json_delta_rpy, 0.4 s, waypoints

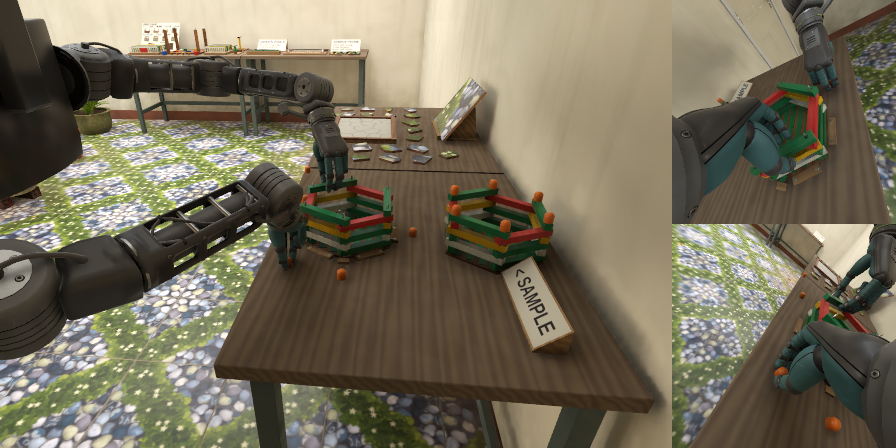R 522 33 817, 0 -1 -100, 0 100 -1, 11, tips 15 33 124, 24 58 125, 6 61 125, -10 41 65. L 580 247 897, 1 -1 -100, -51 86 -2, 29, tips 14 -25 124, 24 -69 126, 6 -69 125, -10 -40 65. Base. Camera 703 -652 1280, -10 87 -48, 99 11 -1

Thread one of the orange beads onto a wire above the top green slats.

{"right": {"position": {"x": 5.0, "y": 2.0, "z": 25.4}, "grip": 0.00, "thumb": {"thumb_x": 1.0, "thumb_y": 11.9, "thumb_z": -3.5}, "index": {"index_x": -0.8, "index_y": -5.5, "index_z": -2.1}, "middle": {"middle_x": 0.1, "middle_y": -5.2, "middle_z": -2.0}, "ring": {"ring_x": 0.0, "ring_y": 0.0, "ring_z": -4.3}}, "left": {"position": {"x": -1.2, "y": 1.9, "z": 24.3}, "thumb": {"thumb_x": 0.1, "thumb_y": -0.1, "thumb_z": 0.0}, "index": {"index_x": 0.0, "index_y": -0.7, "index_z": 0.0}, "middle": {"middle_x": 0.0, "middle_y": -0.4, "middle_z": 0.0}, "ring": {"ring_x": 0.0, "ring_y": -0.1, "ring_z": 0.4}}}
